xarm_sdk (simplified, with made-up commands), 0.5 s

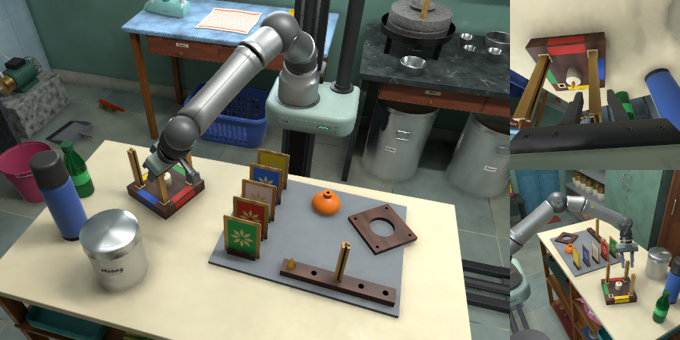R 617 -273 145, -21 -49 -85, 92 -38 0, 38. Camera 1318 181 884, -71 -19 -67, -26 96 1
arm.set_servo_cartesian([617.2, -272.8, 145.4, -179.8, 32.2, 67.7])
arm.set_gripper_position(295)

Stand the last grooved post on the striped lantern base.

arm.set_servo_cartesian([631.0, -225.1, 179.1, -179.9, 32.1, 74.0])
arm.set_gripper_position(326)
